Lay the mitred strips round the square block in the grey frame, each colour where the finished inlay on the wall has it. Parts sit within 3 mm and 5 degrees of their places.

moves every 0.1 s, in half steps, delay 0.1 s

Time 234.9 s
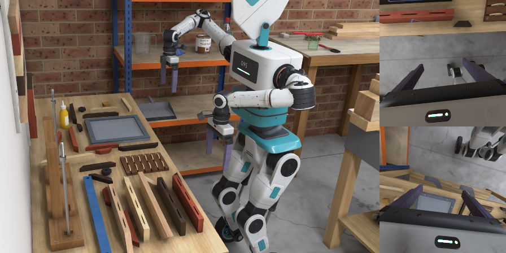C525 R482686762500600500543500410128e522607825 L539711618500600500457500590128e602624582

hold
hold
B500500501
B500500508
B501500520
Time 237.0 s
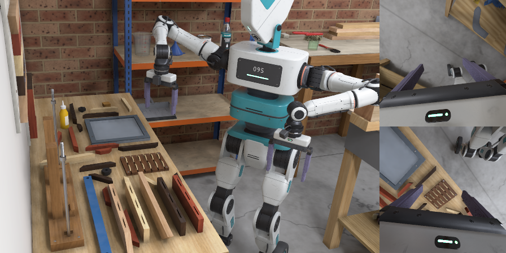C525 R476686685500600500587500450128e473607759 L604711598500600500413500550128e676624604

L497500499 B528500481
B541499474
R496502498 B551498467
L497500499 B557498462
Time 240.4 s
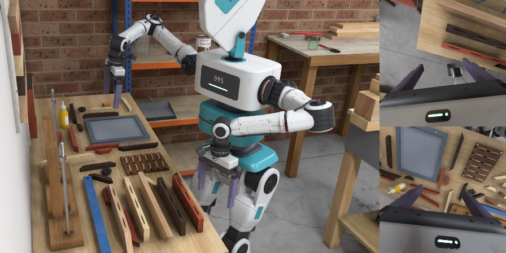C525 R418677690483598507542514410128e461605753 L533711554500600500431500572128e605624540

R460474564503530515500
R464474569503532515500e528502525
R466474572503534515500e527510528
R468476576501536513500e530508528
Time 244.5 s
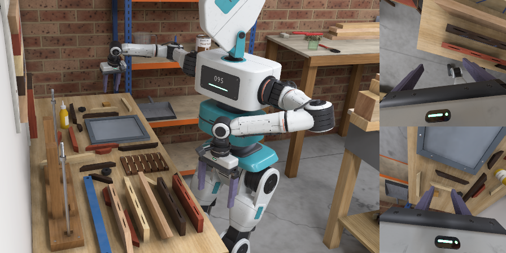C525 R402705788483594530414501449054e488643777 L533711554500600500431500572128e605624540

R470570601509500506500e475512490
R472572597507500507500e468510487
R473568587506498506500e462514482
R481546562506498506500e467514486
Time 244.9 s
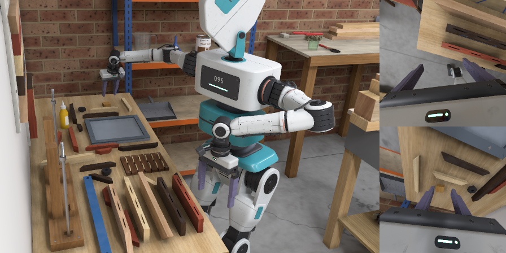C525 R396720810480592535414500450054e483646774 L533711554500600500431500572128e605624540

R487524535505500504500e483508489
R494510513
hold
hold
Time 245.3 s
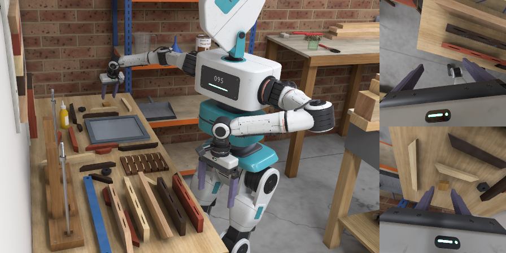C525 R393727820478590538414500449054e478648772 L533711554500600500431500572128e605624540

R497516502
R493532504500502500500
R488544508
R487546513500502500500
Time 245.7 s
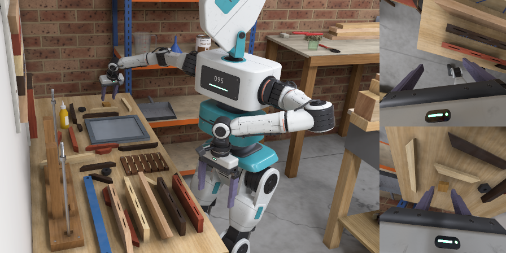C525 R393730820478590538413500450054e475649771 L533711554500600500431500572128e605624540

R491534515e472532475
R493524512500500500460e486540478
R500518504500500500460e493528490
R498508501500500500460e496512493
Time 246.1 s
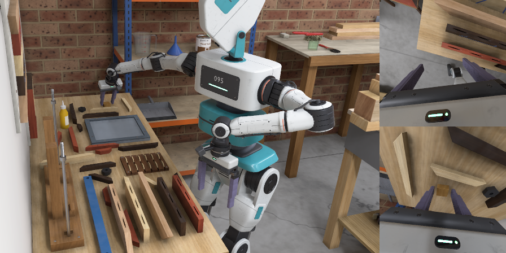C525 R391738823478590538413500451054e469655765 L533711554500600500431500572128e605624540

R500502500500500500460
hold
hold
hold
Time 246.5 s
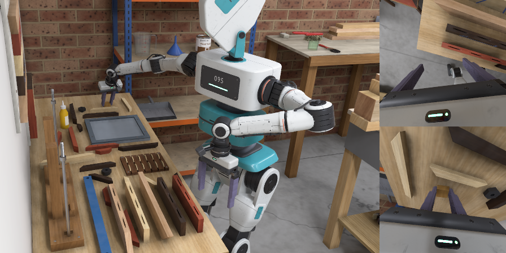C525 R390739823478590538413500451038e469656765 L533711554500600500431500572128e605624540

hold
R500490500
R501476497
R502454489e526482521
R508442476500502500500e537484528
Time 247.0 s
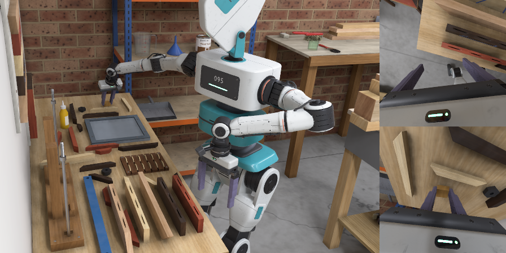C525 R391737823478590538413500451038e470655766 L533711554500600500431500572128e605624540

R517438449500504500500e552482533
R525440424502504499500e558486531
R531456408502506499500e551494524
R535478399500508500500e539500515
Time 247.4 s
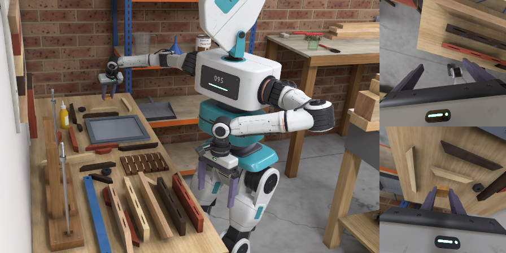C525 R395722810479590539412500453038e484651774 L533711554500600500431500572128e604624540

R534492394497508499500e530504509
R536500393497506499500e518504505
R536504393499506498500e506504501
R536506393499506498500e497500499
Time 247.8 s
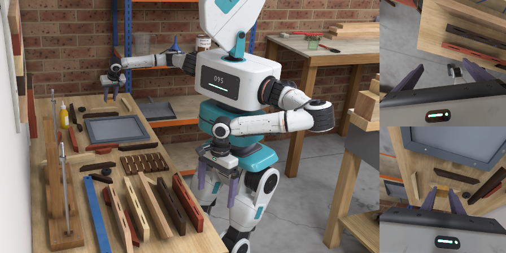C525 R402720787480589541410499457038e489652775 L533711554500600500431500572128e604624540

R535506392498506497500e488500496
R536506393498508497500e478500493
R535508392497508499500e469498489
R535512392497506499500e462496486
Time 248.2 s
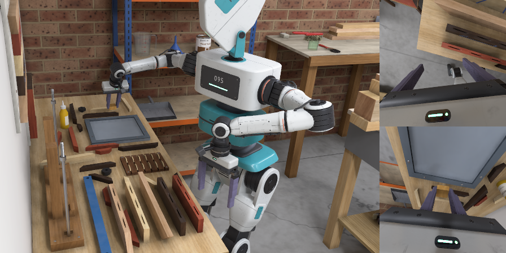C525 R409720767483589541408500462038e486651775 L533711554500600500431500572128e604623540

R533510397499506498500e449474483
R530510407499506498500e441462479
R524510434499504498500e454470480
R514506462
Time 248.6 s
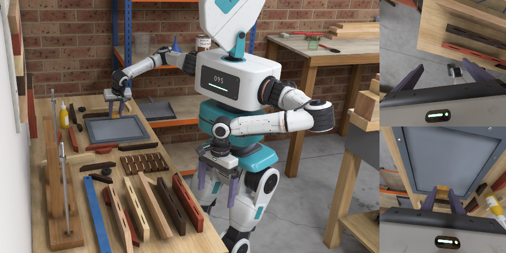C525 R416722745484589542406500466038e476646771 L533711554500600500431500572128e605624540

R506504484
R501502494
R499500498e497492499
hold
